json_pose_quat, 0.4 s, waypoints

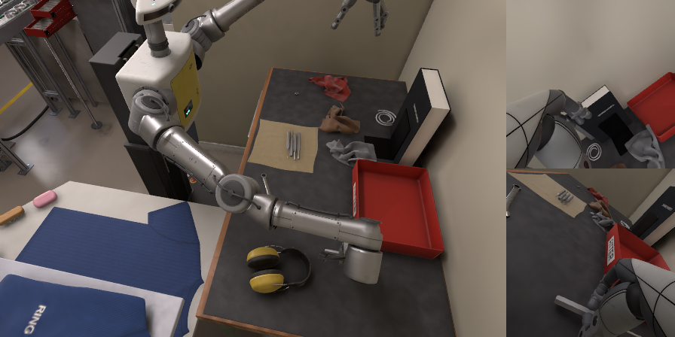R 750 -438 951, 0 0 -100, 16 99 0, 0, tips 18 40 123, 19 62 124, 7 48 69, -11 46 61. L 673 55 1408, 0 0 -100, -100 0 0, 104, tips 9 10 133, 25 -112 135, 6 -113 135, -11 -113 131. Base. Camera 561 -837 1820, -14 61 -78, 98 21 -1
{"right": {"position": [0.750, -0.438, 0.951], "rotation": [0.000, 0.079, 0.997, -0.002], "gripper": 0.000, "thumb": [0.018, 0.040, 0.123], "index": [0.019, 0.062, 0.124], "middle": [0.007, 0.048, 0.069], "ring": [-0.011, 0.046, 0.061]}, "left": {"position": [0.673, 0.055, 1.408], "rotation": [0.000, 0.707, -0.707, -0.001], "gripper": 0.104, "thumb": [0.009, 0.010, 0.133], "index": [0.025, -0.112, 0.135], "middle": [0.006, -0.113, 0.135], "ring": [-0.011, -0.113, 0.131]}, "base": [0.000, 0.000, 0.000]}

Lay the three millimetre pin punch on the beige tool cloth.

{"right": {"position": [0.750, -0.438, 0.956], "rotation": [0.000, 0.079, 0.997, -0.001], "thumb": [0.018, 0.049, 0.119], "index": [0.020, 0.055, 0.121], "middle": [0.007, 0.049, 0.068], "ring": [-0.011, 0.047, 0.061]}}
